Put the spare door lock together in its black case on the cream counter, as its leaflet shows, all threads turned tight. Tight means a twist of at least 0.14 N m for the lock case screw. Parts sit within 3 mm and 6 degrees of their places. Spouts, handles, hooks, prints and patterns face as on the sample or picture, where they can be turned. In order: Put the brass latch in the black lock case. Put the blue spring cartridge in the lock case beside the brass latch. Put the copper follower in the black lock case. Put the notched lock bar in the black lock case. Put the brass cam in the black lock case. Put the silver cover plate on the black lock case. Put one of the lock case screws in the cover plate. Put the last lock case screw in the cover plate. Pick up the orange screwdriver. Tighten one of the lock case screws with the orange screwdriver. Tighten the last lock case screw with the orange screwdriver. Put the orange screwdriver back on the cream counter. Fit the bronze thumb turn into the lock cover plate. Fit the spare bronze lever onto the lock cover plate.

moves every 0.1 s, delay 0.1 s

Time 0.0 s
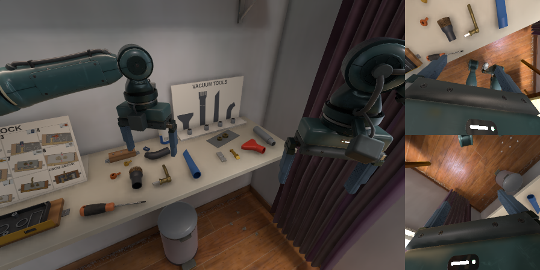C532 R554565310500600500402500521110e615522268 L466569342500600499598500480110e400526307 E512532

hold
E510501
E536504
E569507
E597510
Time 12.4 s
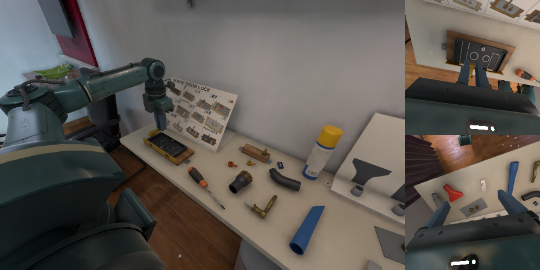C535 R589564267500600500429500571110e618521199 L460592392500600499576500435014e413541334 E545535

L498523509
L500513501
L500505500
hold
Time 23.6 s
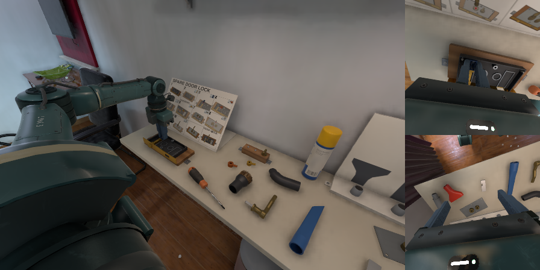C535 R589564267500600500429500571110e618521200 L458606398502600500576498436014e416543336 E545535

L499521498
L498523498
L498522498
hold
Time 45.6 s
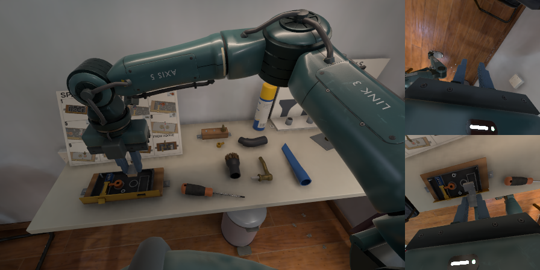C541 R458584317500600500599500511020e531519321 L343585279500600500468500595026e366539207 E486541

hold
hold
R501507500
R501516500
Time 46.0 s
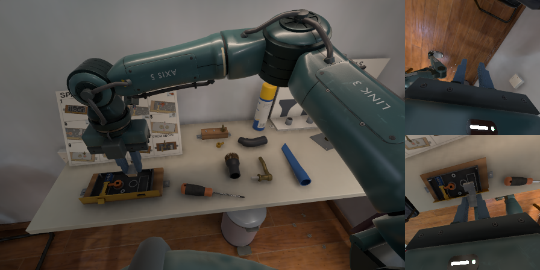C541 R458584317500600500599500511020e531519321 L343585279500600500468500595026e366539207 E486541

R501526500
R501531500
R501527500
R500519500
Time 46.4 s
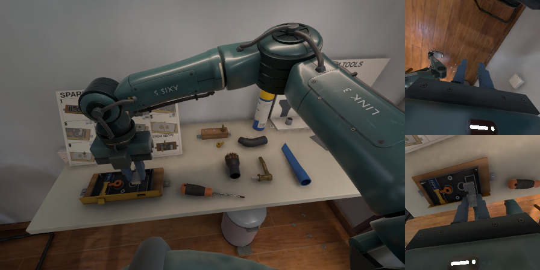C541 R458594317500600500599500511020e531523322 L343585279500600500468500595026e366539207 E486541

R500509500
R500503500
hold
hold
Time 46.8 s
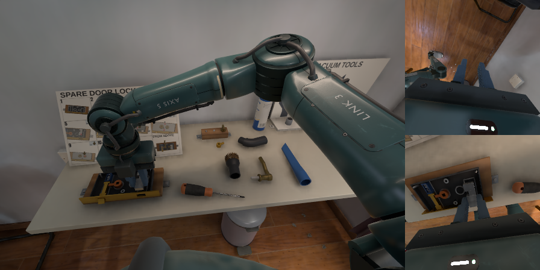C541 R458599317500600500599500511020e530526323 L343585279500600500468500595026e366539207 E486541

R500504500
R500509500
R501511500
R500508500
R500507500
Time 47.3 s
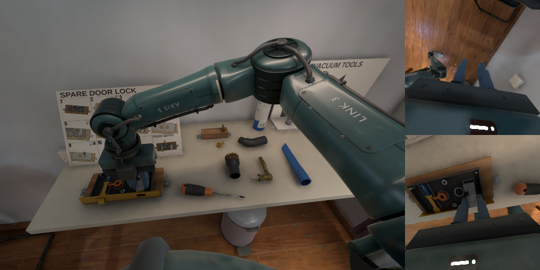C541 R458602317500600500599500511020e530528323 L343585279500600500468500595026e366539207 E486541

R500506500
R500504500
hold
hold
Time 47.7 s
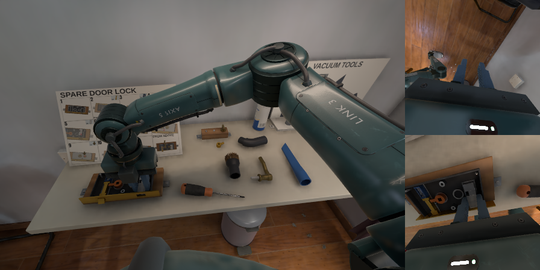C541 R458605317500600500599500511020e530529323 L343585279500600500468500595026e366539207 E486541

R500500500500500500510
R500500500500500500505
hold
hold
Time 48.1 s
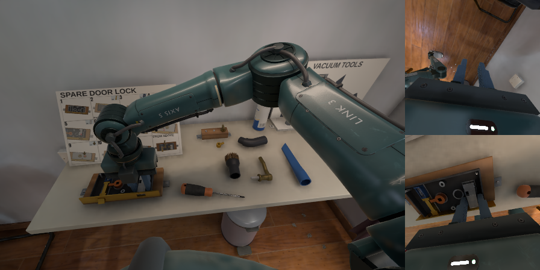C541 R458605317500600500599500511025e530529323 L343585279500600500468500595026e366539207 E486541

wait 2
R500490500
R501479501500498500500
R507468505500487500500
R515465512500474500505
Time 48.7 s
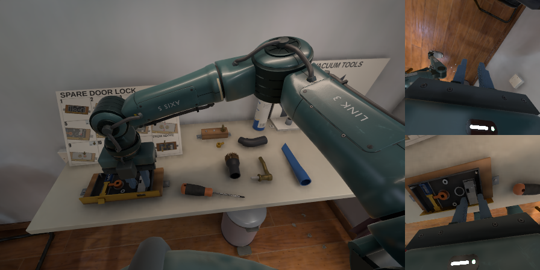C541 R459599317500600500599500514025e530527323 L343585279500600500468500595026e366539207 E486541

R524468520500467500500
R531477526500466500500
R536485529500466500500
R538490531500465500500
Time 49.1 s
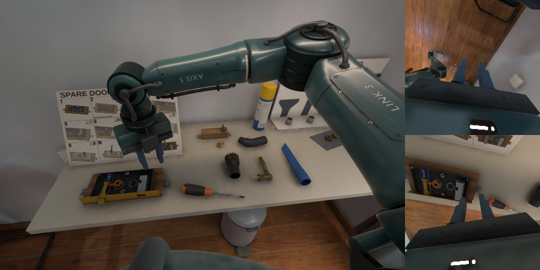C541 R469587326500600500582500557030e541522324 L343585279500600500468500595026e366539207 E486541

R538495532500465500500
R538498532500465499500
R539499532500465499500
R538501532500465500500
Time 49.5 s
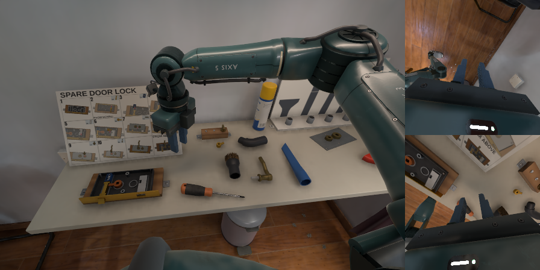C541 R485585339500600500545500589030e557524326 L343585279500600500468500595026e366539207 E486541

R539503532500464500500
R538505531500465500500e527505496
R537508531501465500500
R536513530501465500500
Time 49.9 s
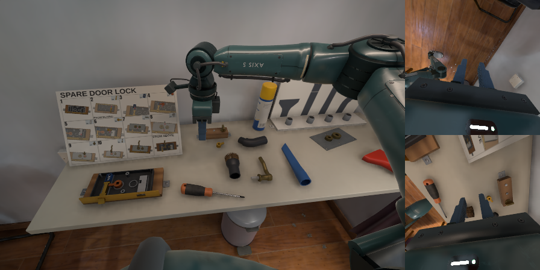C541 R503587353500600500491500600030e572528324 L343585279500600500468500595026e366539207 E486541

R532522526500466500500
R525528521500468500500
R514528512500477500500
R506522505501487500500
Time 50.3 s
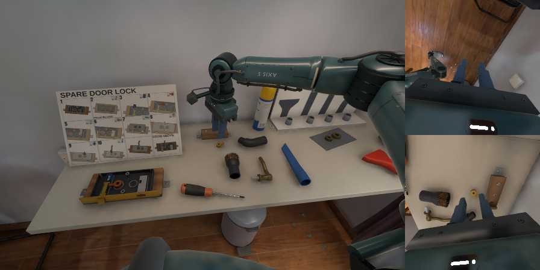C541 R513596362500600500452500588030e577533323 L343585279500600500468500595026e366539207 E486541

R501512501501494500500
hold
hold
hold
R499506500500501500500
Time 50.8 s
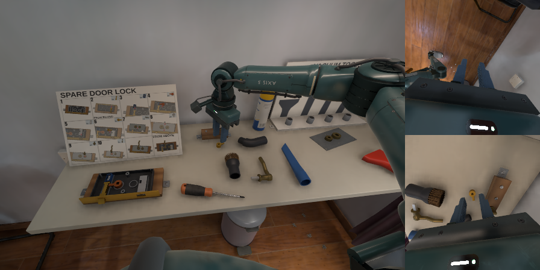C541 R514601362500600500446500584030e577536323 L343585279500600500468500595026e366539207 E486541

R499512500
R500516500499501499500
R500516499
R500514499500501500500
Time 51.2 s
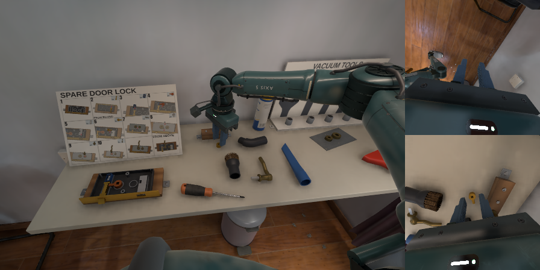C541 R514606362501600499447501585030e577537324 L343585279500600500468500595026e366539207 E486541

R500511500
R500506501
hold
R500500500
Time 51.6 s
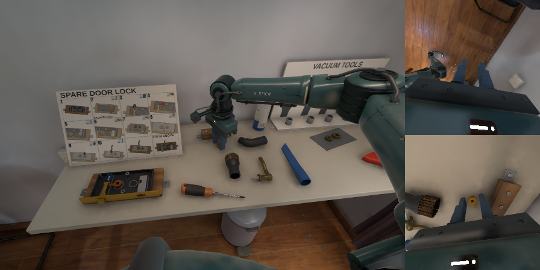C541 R514609362500600500447500585030e576540324 L343585279500600500468500595026e366539207 E486541

R500500500500500500482
hold
hold
hold
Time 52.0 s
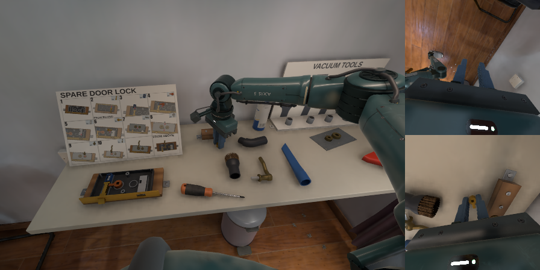C541 R514609362500600500447500585016e576540324 L343585279500600500468500595026e366539207 E486541

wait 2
R500490500
R500478499
R495464496500503500500
R488458492500505500500e495477500
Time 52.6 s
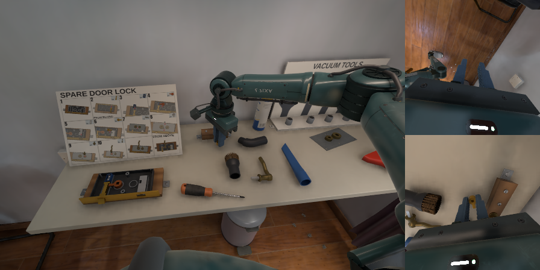C541 R514605362500600500447500585016e577538324 L343585279500600500468500595026e366539207 E486541

R477460485500506500500
R467466478500507500500
R461477473499507499500
R457484472500507500500
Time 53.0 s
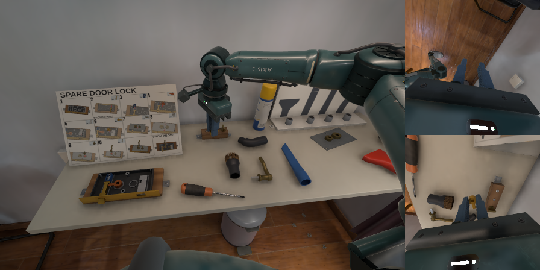C541 R505589356500600500455500589016e572529324 L343585279500600500468500595026e366539207 E486541

R456491470500507500500
R455495469500507500500
R455498470500507500500
R455500470500507501500
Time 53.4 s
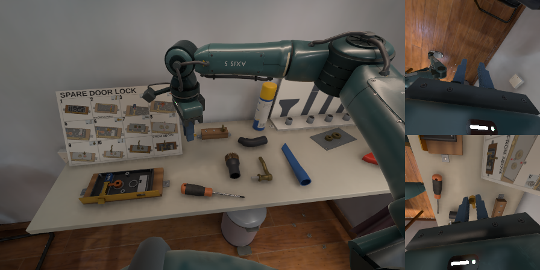C541 R487584344501600500464500593016e559526326 L343585279500600500468500595026e366539207 E486541

R454502470500507501500
R455505470500507500500
R456509470500507500500e457499493
R457513471500507500500
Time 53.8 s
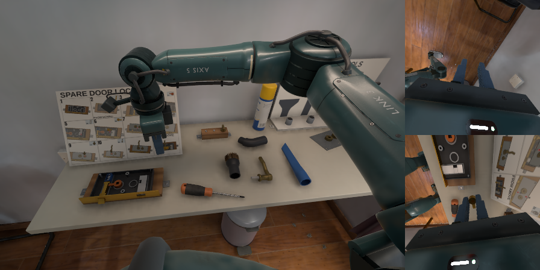C541 R468585332501600500474500597016e542526325 L343585279500600500468500595026e366539207 E486541

R463521476500507501500
R470528480500506501500
R483528489500504501500
R493523495500502500500
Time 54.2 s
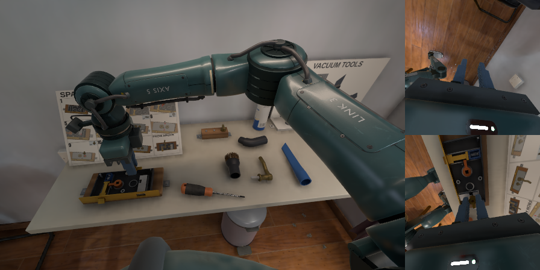C541 R453593321501600500483500599016e526529322 L343585279500600500468500595026e366539207 E486541

R499513500
hold
hold
hold
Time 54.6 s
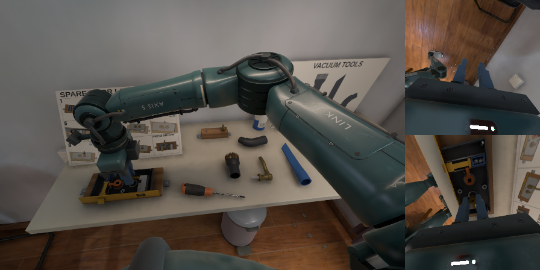C541 R451599320501600500485500599016e524532321 L343585279500600500468500595026e366539207 E486541

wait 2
R500506500500503500500
R500513501500506500500
R500514501
R499511500
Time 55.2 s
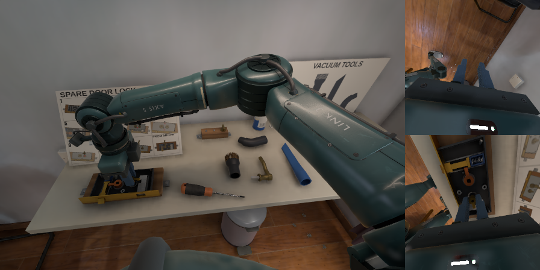C541 R451602320501600500489500599016e524533321 L343585279500600500468500595026e366539207 E486541

hold
R500502500
hold
hold
hold
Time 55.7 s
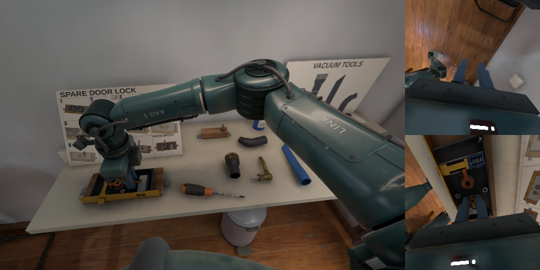C541 R451605320501600500490500600016e524535321 L343585279500600500468500595026e366539207 E486541

R500500500500498500500
R500500500500495500500
hold
hold
hold
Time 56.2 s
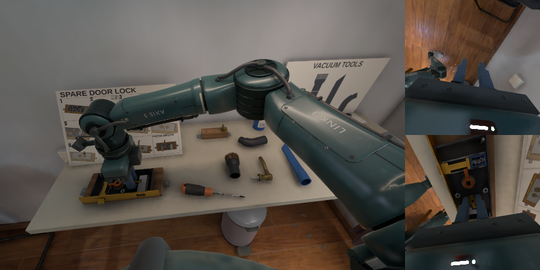C541 R451605320501600500486500599016e524535321 L343585279500600500468500595026e366539207 E486541

R500500500500500500510
R500500500500500500507
hold
hold
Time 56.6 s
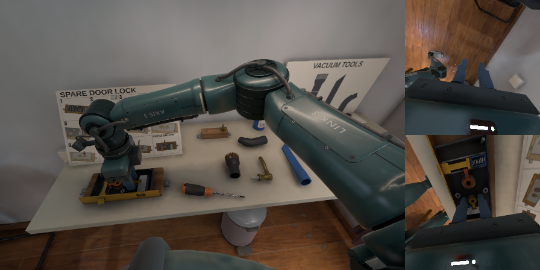C541 R451605320501600500486500599023e524535321 L343585279500600500468500595026e366539207 E486541

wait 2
R501490500500501500500
R504479501500504500500
R515471505500516500500
R527471509500528500540
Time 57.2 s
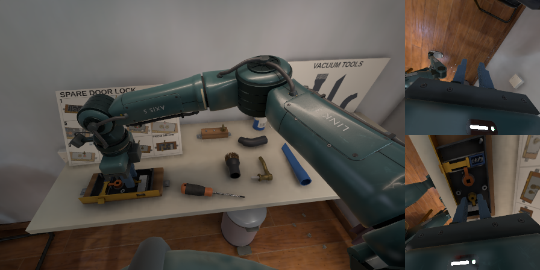C541 R451600321501600500488500599023e525532322 L343585279500600500468500595026e366539207 E486541

R539475512500534500540
R545481514500536500540
R548488515500536500540
R549491515500536500539
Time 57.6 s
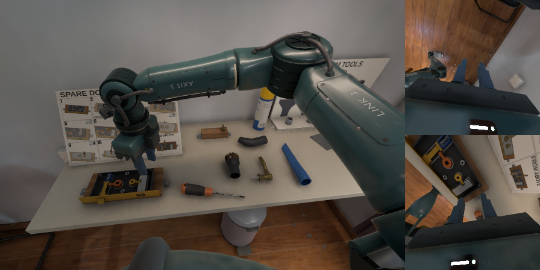C541 R466590325500600500532500595041e540525325 L343585279500600500468500595026e366539207 E486541

R549493515500536500500
R550494515499536500500
R550495515499536500500e546491493
R549496515500535499500
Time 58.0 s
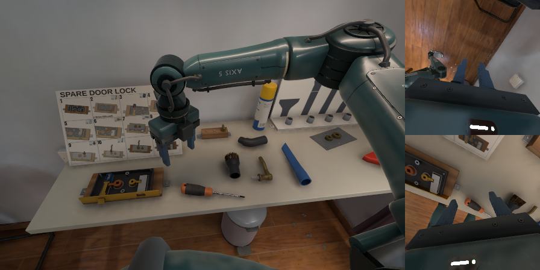C541 R487587331499600500575500566077e561522325 L343585279500600500468500595026e366539207 E486541

R550497516500536499500
R550498516500536499500
R549498515500535500500
R550498515500536500500
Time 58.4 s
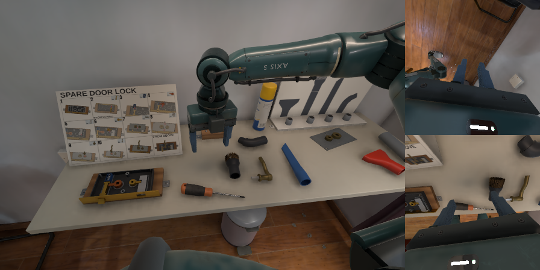C541 R507586338500600500598500520080e579520320 L343585279500600500468500595026e366539207 E486541

R550499516500536500500
R550500516500536499500
R550500515500535499500e530503480
R550499515500536499500e530503478
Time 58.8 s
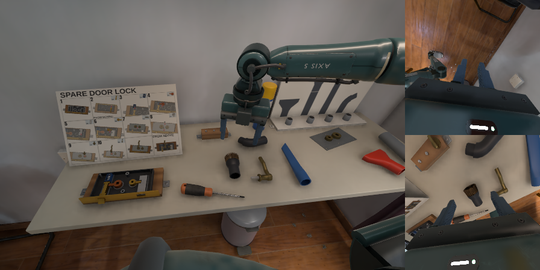C541 R528585344500600500595500468080e596522312 L343585279500600500468500595026e366539207 E486541

R549500515500536500500e526505479
R549500516500535500500
R550500516500535500500
R550501515500536499500
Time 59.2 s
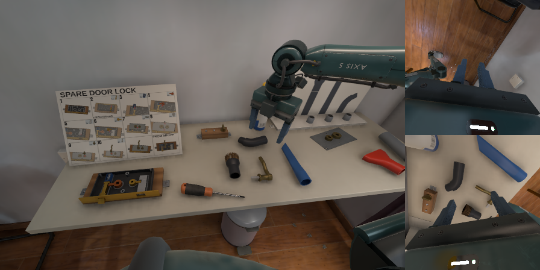C541 R549585350500600500566500425080e607524303 L343585279500600500468500595026e366539207 E486541

R549502515500535499500
R549502515500535500500
R550502516500535500500
R550503515500535500500e508503490
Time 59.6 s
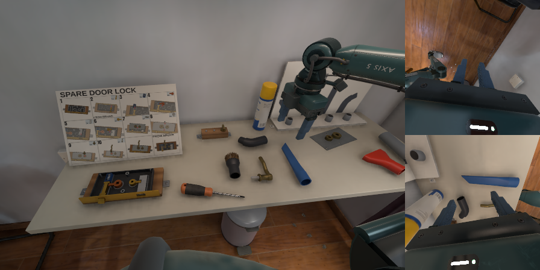C541 R570586357500600500520500402080e614528296 L343585279500600500468500595026e366539207 E486541

R550503515500536499500
R549504515500536499500
R549506515500535499500
R549507516500535500500
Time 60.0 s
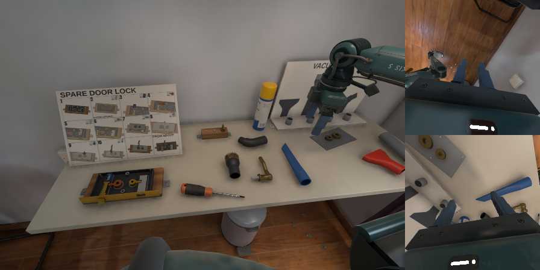C541 R591587363500600499469499405080e617530293 L343585279500600500468500595026e366539207 E486541

R549509515500536500500
R547512515501536499500
R543517514501534499500
R537521512500531500500
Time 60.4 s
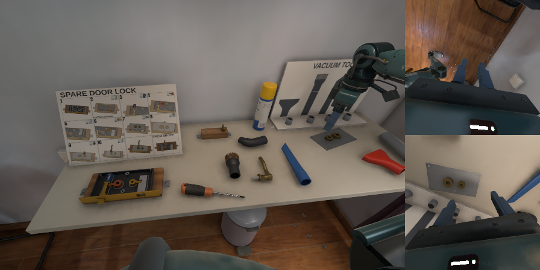C541 R611591369500600499425499433080e616531295 L343585279500600500468500595026e366539207 E486541

R525523508500523500500
R512521504500513499500
R503512502501506499500
Re500499501
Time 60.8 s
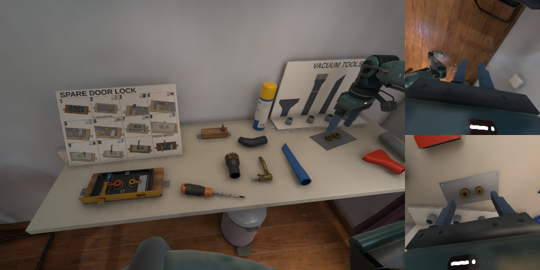C541 R622600372500600499407500462080e613534299 L343585279500600500468500595026e366539207 E486541

R500501500500500500500
hold
hold
R500506499
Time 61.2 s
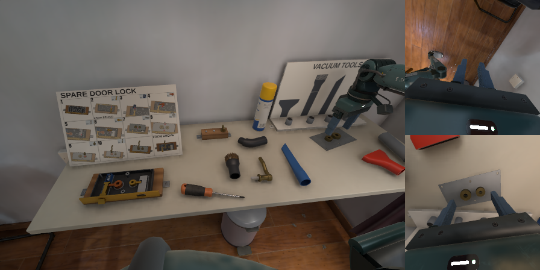C541 R622601373500600499407500464080e612534300 L343585279500600500468500595026e366539207 E486541

R500512499501499501500
R500516499
R500515500
R499514500
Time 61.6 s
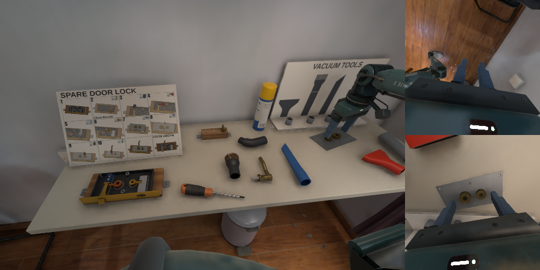C541 R622605372499600500407500463080e613536299 L343585279500600500468500595026e366539207 E486541

R500511500
R500506500
hold
hold
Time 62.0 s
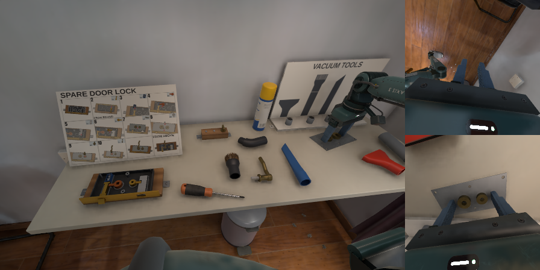C541 R622610372500600500407500463080e612537300 L343585279500600500468500595026e366539207 E486541

R500500500500500500460
R500500500500500500460
R500500500500500500460
R500500500500500500460
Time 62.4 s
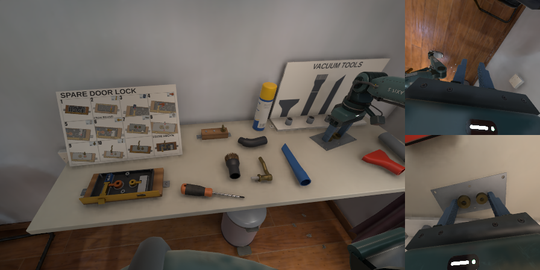C541 R622610372500600500407500463066e612537300 L343585279500600500468500595026e366539207 E486541

R500500500500500500490
R500500500500500500490
R500500500500500500490
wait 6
R500489500
R500477499
R498464499500497500500
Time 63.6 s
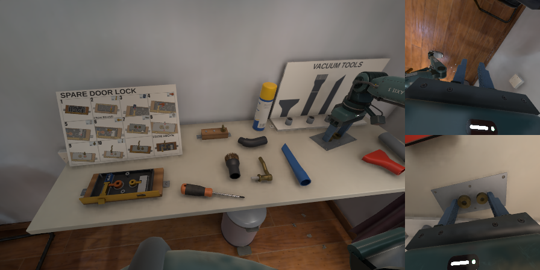C541 R622609372500600500407500463066e612537300 L343585279500600500468500595026e366539207 E486541

R495457496500493500500
R482459487500486500500
R469465477500480500500
R460475470500476500500
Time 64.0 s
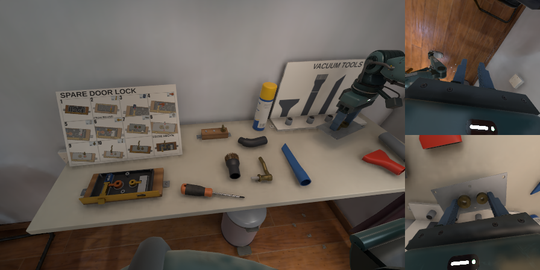C541 R619593370499600500411500454066e616533295 L343585279500600500468500595026e366539207 E486541

R456483468500475500500
R454490467499476500500
R453494466499476500500
R452496465499476500500
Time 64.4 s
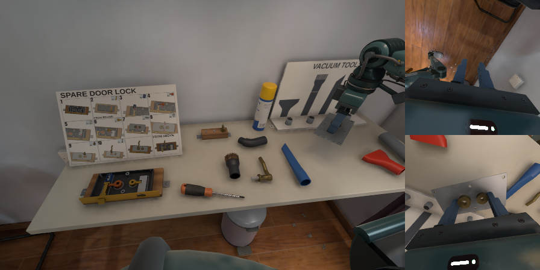C541 R602586357500600500432500426066e622534285 L343585279500600500468500595026e366539207 E486541

R452498465499476501500
R451499465499475501500
R451500466499475501500e499496500
R450501468500476500500e496491506
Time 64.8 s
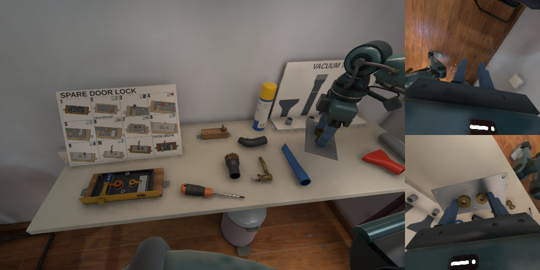C541 R582584343500600500462500408066e624535281 L343585279500600500468500595026e366539207 E486541

R448500470500476500500
R447500472499475500500
R447500475499476501500
R446501477499476501500
